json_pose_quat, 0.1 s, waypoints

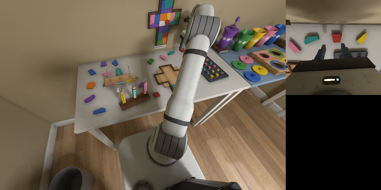R 629 -399 52, 11 2 -99, 7 -100 -1, 51. Camera -8 128 527, 54 -18 -82, -31 -95 0
{"arm": {"position": [0.629, -0.399, 0.052], "rotation": [0.007, -0.998, -0.035, -0.056], "gripper": 0.051}}

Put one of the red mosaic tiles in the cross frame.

{"arm": {"position": [0.647, -0.408, 0.048], "rotation": [0.007, -0.995, -0.084, -0.060]}}
